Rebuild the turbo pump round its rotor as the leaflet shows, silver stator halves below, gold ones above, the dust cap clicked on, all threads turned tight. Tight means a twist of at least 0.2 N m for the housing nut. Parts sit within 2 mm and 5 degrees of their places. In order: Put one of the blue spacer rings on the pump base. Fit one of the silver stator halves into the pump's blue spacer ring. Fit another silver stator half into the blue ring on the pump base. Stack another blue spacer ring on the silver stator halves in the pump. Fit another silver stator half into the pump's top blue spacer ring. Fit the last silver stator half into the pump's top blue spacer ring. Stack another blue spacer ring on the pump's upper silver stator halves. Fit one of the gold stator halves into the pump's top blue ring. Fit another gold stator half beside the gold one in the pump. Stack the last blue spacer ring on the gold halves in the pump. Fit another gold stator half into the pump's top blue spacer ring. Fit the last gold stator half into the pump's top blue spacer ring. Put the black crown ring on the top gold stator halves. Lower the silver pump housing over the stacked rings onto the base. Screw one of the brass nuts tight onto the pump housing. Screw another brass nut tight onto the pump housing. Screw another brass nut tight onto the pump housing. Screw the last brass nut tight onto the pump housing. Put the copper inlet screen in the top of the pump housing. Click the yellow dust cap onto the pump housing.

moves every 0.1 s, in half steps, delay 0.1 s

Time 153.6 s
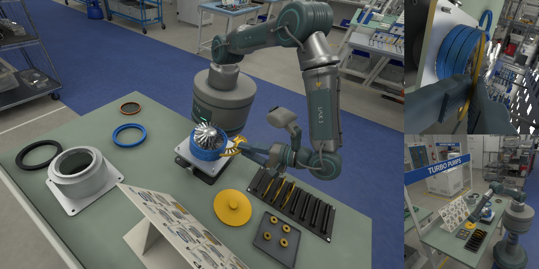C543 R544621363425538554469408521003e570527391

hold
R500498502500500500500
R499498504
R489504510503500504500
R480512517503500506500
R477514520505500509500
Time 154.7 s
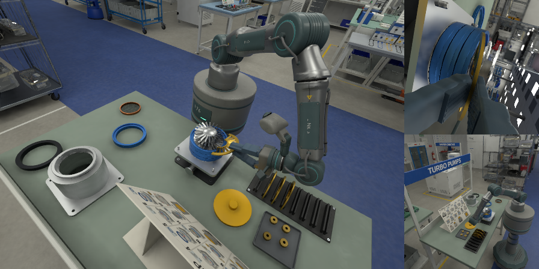C543 R538625368422526557479403514003e570534387

R486502512507500509500
R488500512505500507500
R491498509
R497498507500500502500
hold
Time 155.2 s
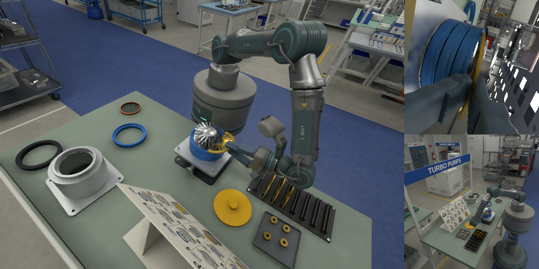C543 R535626370421518558484402510003e569537386

hold
R499498504500500500515
hold
hold
R500496502
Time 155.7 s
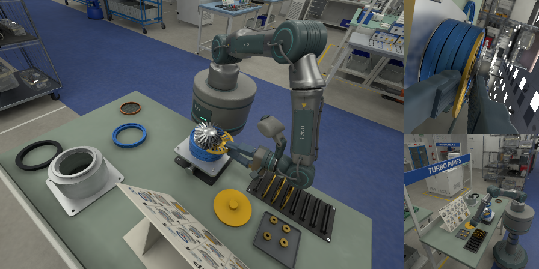C543 R535626370420518558485402510021e569537386

R510496497498500498500
R524492484495500493500
R535496477492500489500
R535504477490500487500
R526512486490500489500
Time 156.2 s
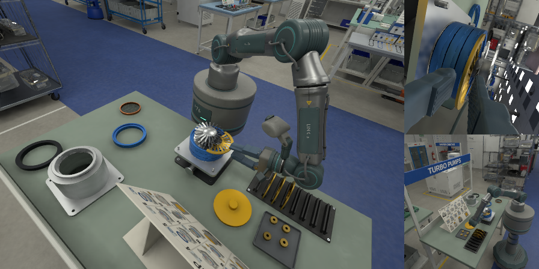C543 R541626366422526557478403514021e571536387

R511514494493500491500
R497510505495500493500
R488504512
R482498517
R479496519
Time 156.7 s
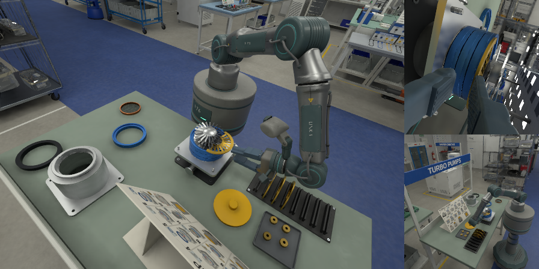C543 R540628366423532556474405518021e570534388

R476496518
R477498520
R480498517
R486498514
R489496510
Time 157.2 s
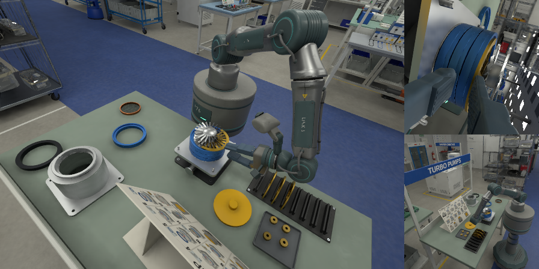C543 R535628370423532556474405518021e568531388

R493498509
hold
R499498506
R497498505
R497498505
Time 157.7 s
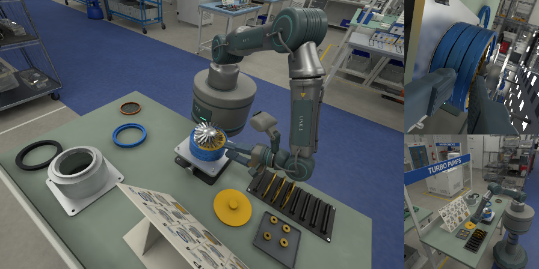C543 R534628371423532556474405518021e567530388

R496496503498502500500
R498496500494502499500
R496496499491502497500
R495496497490502498500
R493494497490504498500
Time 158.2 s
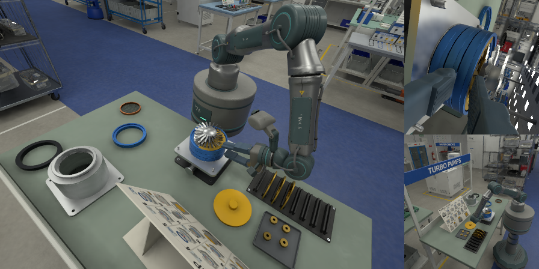C543 R533628370425536555473407523021e566528389

R495496497490504498500
R493496497490504498500
R495496495490502498500
R493494495490502498500
R495494497490502498500
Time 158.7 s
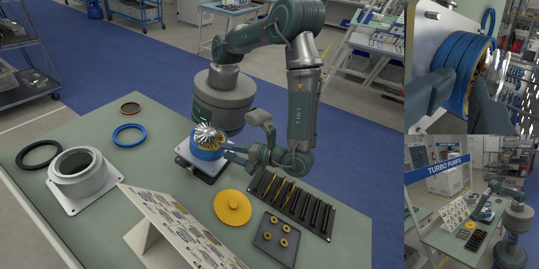C543 R531628369427542554472410532021e563525390

R492498499490502498500
R491502505493502497500
R489504508
R493508507
R497508505
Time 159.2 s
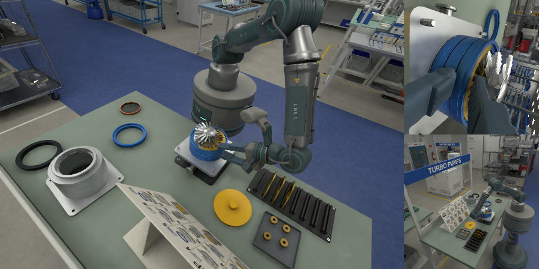C543 R529629369428546553471412537021e561523391

R500504502
R502502500498500500500
R502500498
R504500497
hold
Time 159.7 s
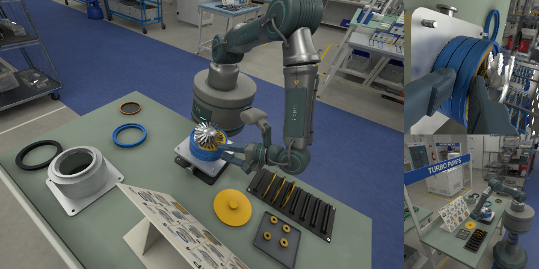C543 R529629368428545553471412537021e562524390

hold
hold
R507496503502498498485
R515490504503496495500
R525488502507494493500
R531490503509494493500
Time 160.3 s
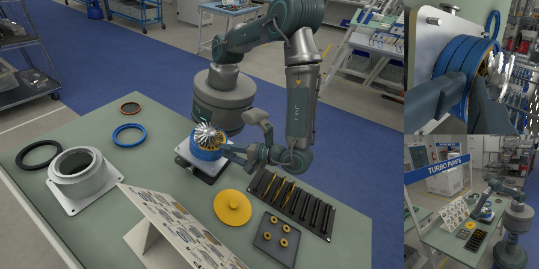C543 R532628368428546552468411533002e563523391

R531494503511494492500
R525496504509494493500
R515504504505496495500
R503510506
R493510507
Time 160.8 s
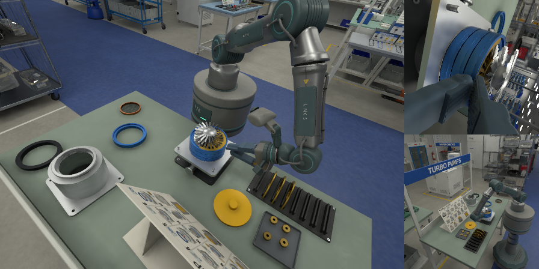C543 R537629369428546552462411526002e566524391

R489502510
R490498512
R493496509
R495498507
R495498505
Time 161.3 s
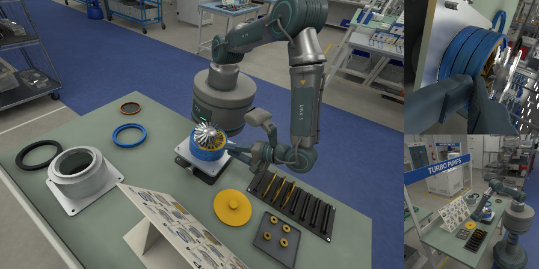C543 R535630370428546552462411526002e565524391

hold
hold
hold
R512488496
R523472489
R532442481500500498500
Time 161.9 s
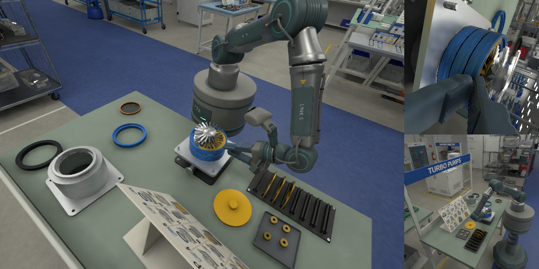C543 R536628369428546552462411526002e565523392

R532422483497500496500
R537440480490500485500
R548478481484500474500
R553506478479498467500
R557518477479498465505
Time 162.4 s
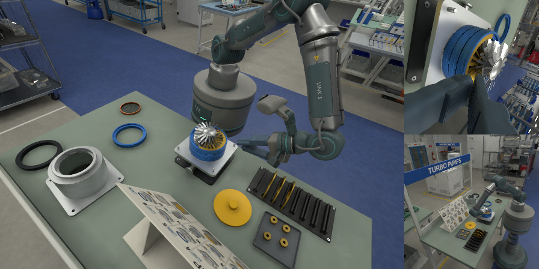C543 R547618363437562547449421534002e566513399

R559522477479500465500
R563524474479500465507
R567524472477500465500
R569524472477498465503
R572524469477500467500
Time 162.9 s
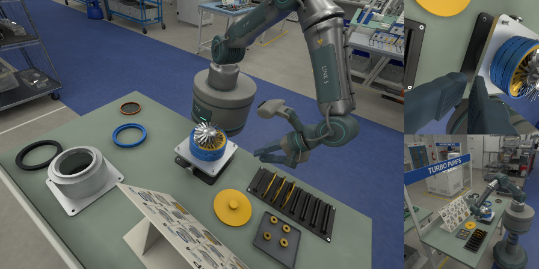C543 R564625356458585532428448546011e566508404

R576524468475500467500
R578526468475502465500
R578526468475502465503
R576524466475502465500
R574522469475504467500
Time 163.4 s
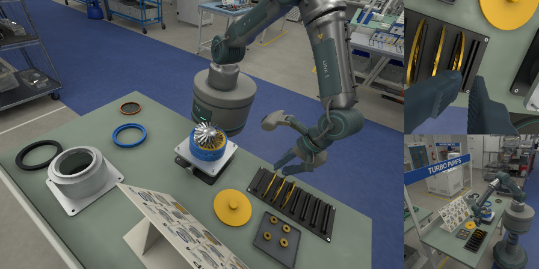C543 R583632347485598512419481555014e566506406

R559516475480504473500
R542512484485504482500
R523506491492502489500
hold
hold
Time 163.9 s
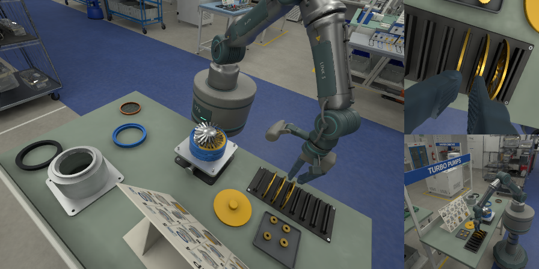C543 R593635342499600502419499558014e567506406

R499496504
hold
hold
R482508515
R464518528
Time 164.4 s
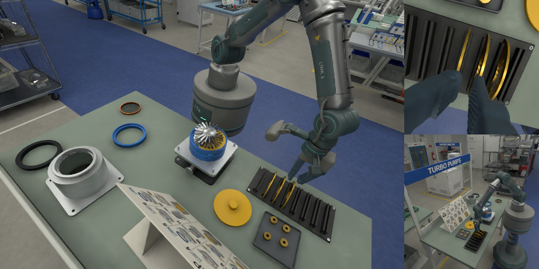C543 R592636343500600502419499558014e566505407

R447530538498500500500
R445538541
R462544530
R482546515
R499542504
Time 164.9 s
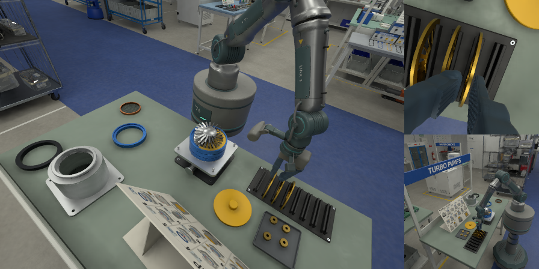C543 R581646350500600501419500558014e563506405

R502532502
R504514501
R502502502
hold
hold
R500498502500500500486
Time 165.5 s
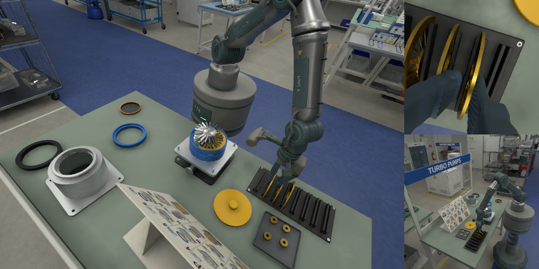C543 R582650350500600501419499558014e564509403

hold
hold
hold
hold
hold
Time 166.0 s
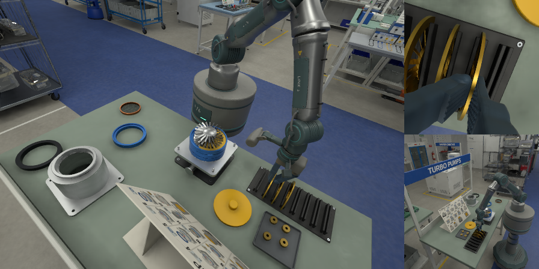C543 R582651349500600501419499558003e564509402

hold
hold
hold
hold
R501474504
R501448504
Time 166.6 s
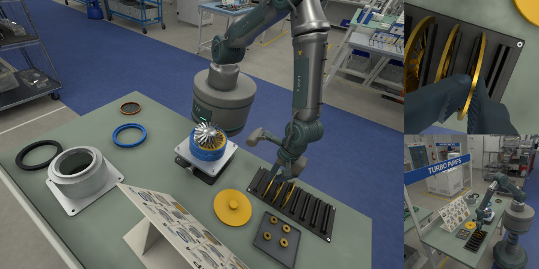C543 R582651350500600501419499558003e564509402

R499418504
R495404507502502500500
R485402510504514497500
R472412518505526495500
R463426526509534493500
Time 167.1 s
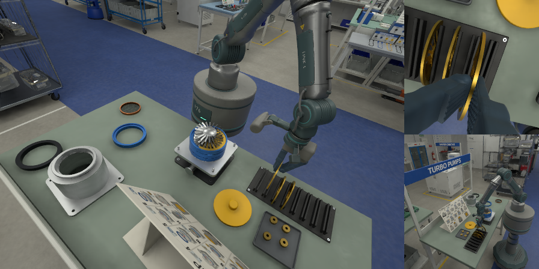C543 R580630351501600502423499563003e558496415

R462438528509536491500
R462444528509538491500
R461446526509538491500
R461444526508536489500
R461446526508536489500
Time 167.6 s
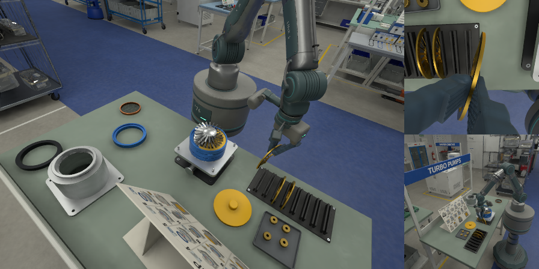C543 R570614357511599507447500585003e548487425

R462448528508536489500
R462454528510536488500
R460458528510536488500
R456464529513536490500
R454470531513536490500
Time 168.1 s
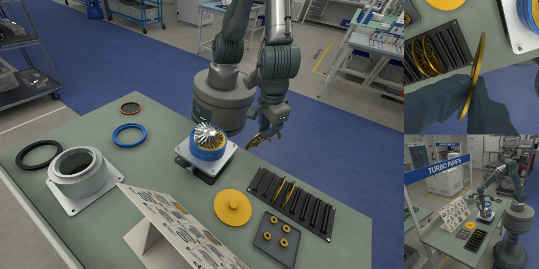C543 R561604363523597509474497597003e542483433

R452478531513536490500
R450486534513536490500
R449490536515536490500
R448492534515534490500
R450494534515534490500
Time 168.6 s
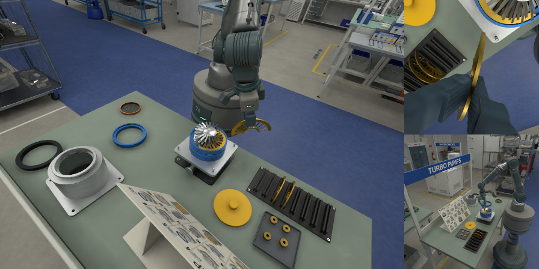C543 R548599371536593510509485599003e533480440

R450496532515534490500
R452496533514534488500
R452494531512536488500
R452494531512536488500
R454494531512534488500
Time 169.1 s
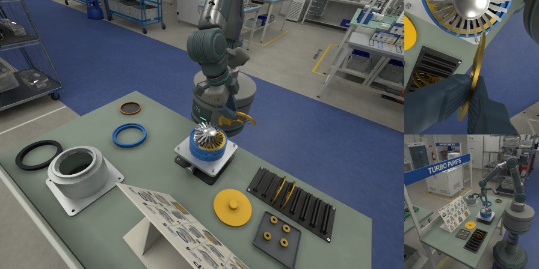C543 R535598379549587508536472589003e527480443

R454494529512534488500
R456494529510534486500
R456494529510534486500
R455496527510534486500
R457498525512534484500
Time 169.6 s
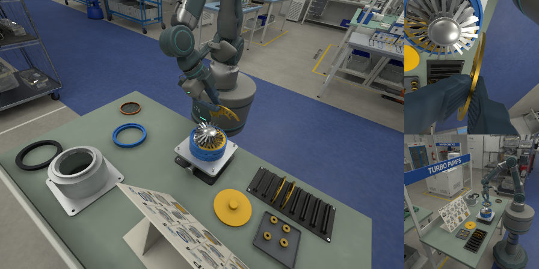C543 R525597385560580500555459573003e521480445

R461502524511534482500
R463506524511534482500
R465510523513532482500
R469514521513530480500
R472518518515528478500
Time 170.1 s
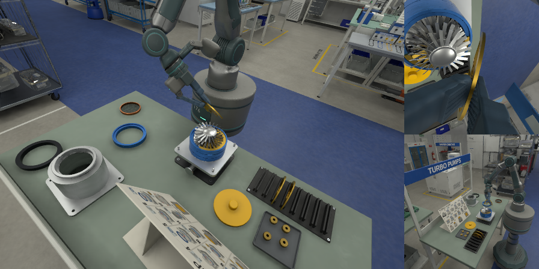C543 R514598391570571488566443549003e512482446

R474520516515528478500
R474522516513528478500
R476522516513528478500
R476524516513528476500
R476524514512528474500
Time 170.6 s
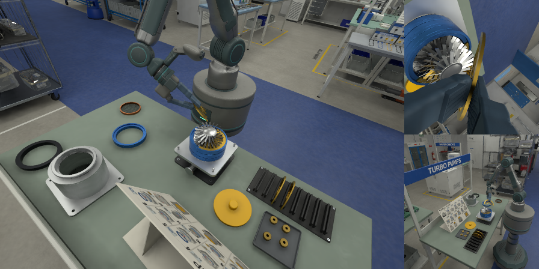C543 R506604395579556476561424522003e495489442

R474524514510528474500
R474522514511526476500
R474522516510526474500
R474522514510528474500
R474524514508528474500
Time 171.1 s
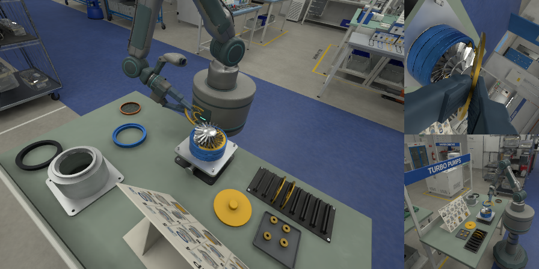C543 R499611398583539461543410501003e479500443

R474524514508526474500
R475526512508526474500
R481530509507524477500
R496536501504516485500
R509538493501508494500
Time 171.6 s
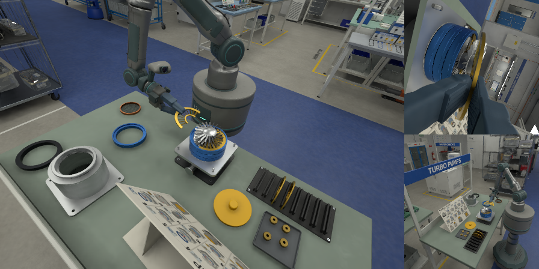C543 R493617401580526446523403488003e467509446

R513526492
hold
hold
hold
hold
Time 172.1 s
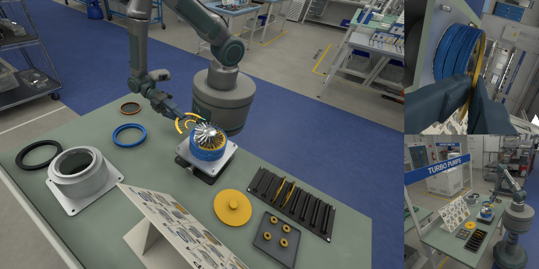C543 R494623400579524443520403487003e463515445

hold
R504498497
R504500497
R504500497
hold
hold
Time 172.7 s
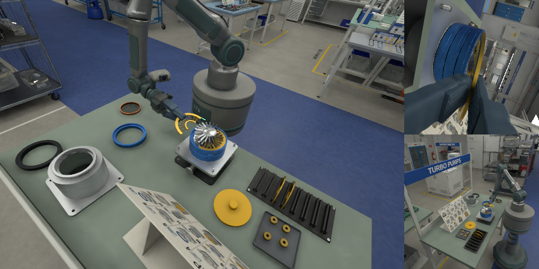C543 R494623399579524443520403487003e463515444

R515506494499500496500
R528514486497500492500
R535516479492500489500
R535510477490500487500
R531506479492500489500
R528504484492500489500
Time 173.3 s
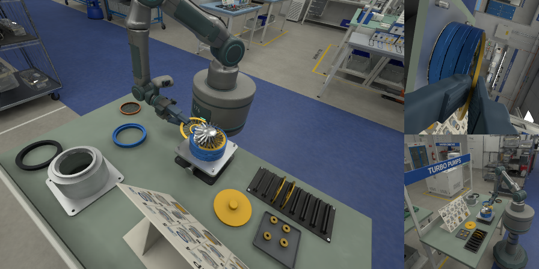C543 R501626395580514442512401492003e460523437

R524502486493500491500
R520502487495500491500
R515500492497500494500
hold
hold
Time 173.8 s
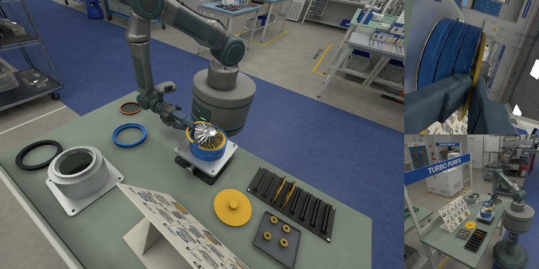C543 R505627392581506442505400496003e459528433

hold
R500498500500500500510
R500498500500500500507
hold
hold
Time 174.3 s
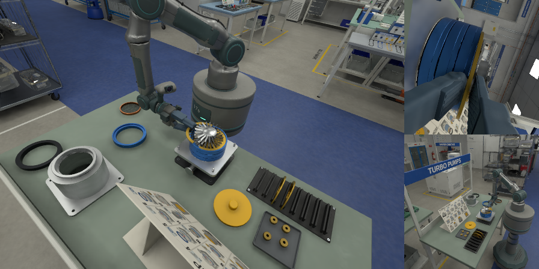C543 R505627392581506442505400496013e459528433

R500498502500500502500
R490496512503500506500
R475492522505500507500
R468494527505500509500
R469500525505500509500
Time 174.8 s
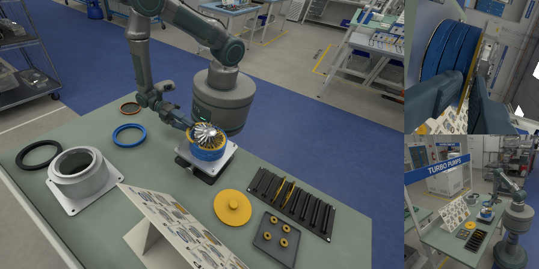C543 R503626394581509442507400495013e459526436

R484508515505500507500
R498510502505500505500
R513508492
R522502487
R528498484
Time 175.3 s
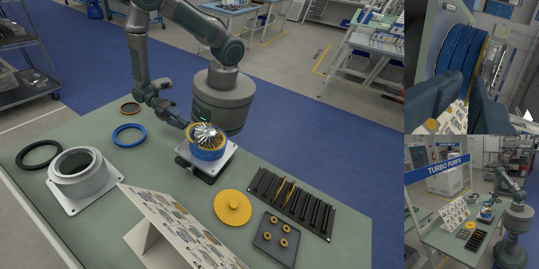C543 R499628397580516442513401491013e459524439

R528496482
R522498485
R517498491
R509498495
R508498497
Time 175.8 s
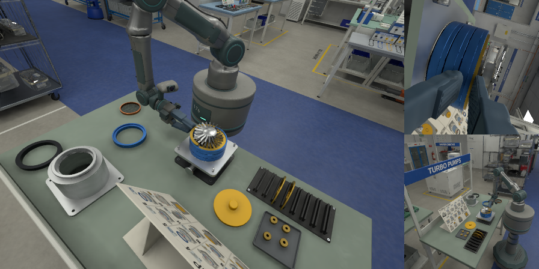C543 R505628393580516442513401491013e461523434

R506500497
R506500499
R504498499
R504498499
R502498500
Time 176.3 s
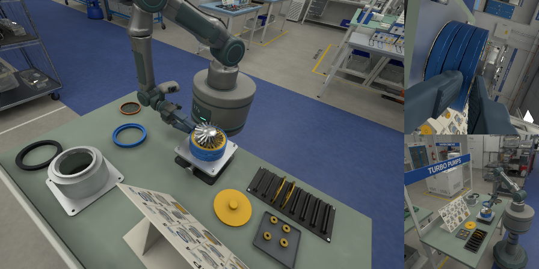C543 R506628392580516442513401491013e462523433

R500498502
R493494507500498500500
R486490514500494500500
R482490517498488498500
R485492518497482496509
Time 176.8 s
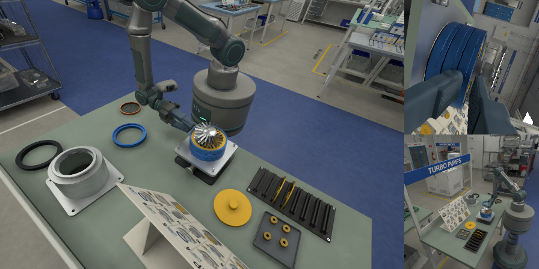C543 R503627394582516445513401491013e461523435

R486496516497482496500
R490494514498486498500
R495496509500492498500
R501496504500496500500
hold
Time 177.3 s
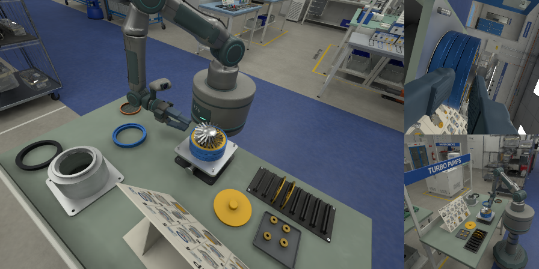C543 R500626397588513454511401494022e460525435

hold
hold
hold
R498476502
R493456505500500502500
R474452514507502509500
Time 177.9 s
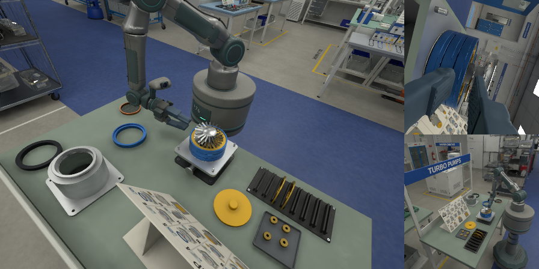C543 R500624397588513454512401494022e461524435

R454466519515504518500
R438492521520506525500
R436514522522508527500
R433528522524508527500
R431530523525510529500
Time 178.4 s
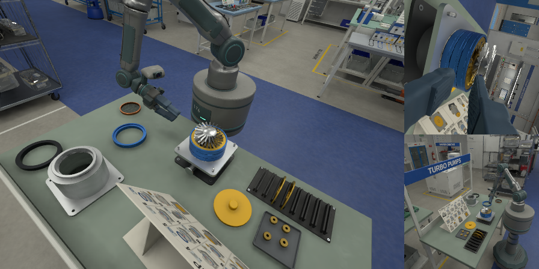C543 R485622402580538454530408476022e467509446

R427532525525512529500
R425532525525512529503
R421532526524512527500
R419532526524514527500
R415534529523516529500
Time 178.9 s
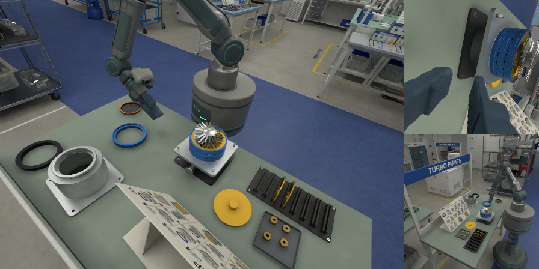C543 R467630408565562457545422456025e468506450

R415534529523516529500
R413534529522518527500
R413532529522518527500
R413532529522518527500
R417532529522518527500
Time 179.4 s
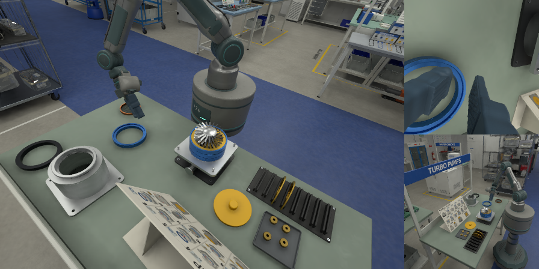C543 R442639417540584464552447433025e467506454

R417532529520520527500
R423528528520518527500
R436522522516514524500
R456516515513512516500
R479508507505506509500
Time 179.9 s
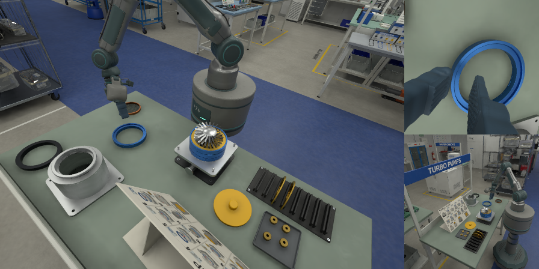C543 R424647423519595474550468419025e466508455

R494502503503502506500
hold
hold
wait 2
R504496499
R506496499
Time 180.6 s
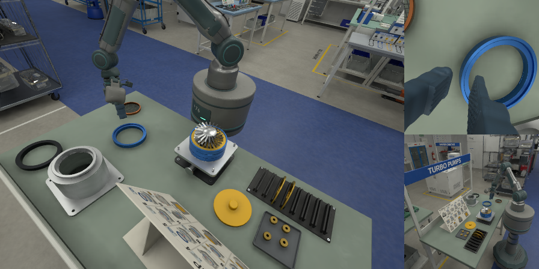C543 R423647424516595475550470419025e466507454

hold
hold
hold
R507520495
R512542488
R515556482
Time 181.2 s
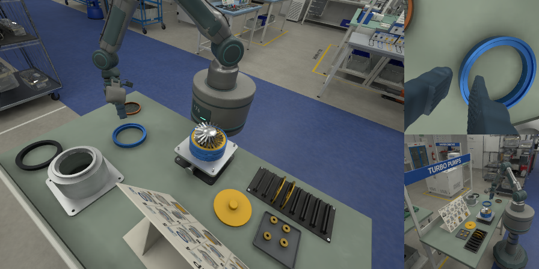C543 R424650423516595475550470419025e464510453

R511554482500502502500
R510546488
R507536493
R504518499
hold
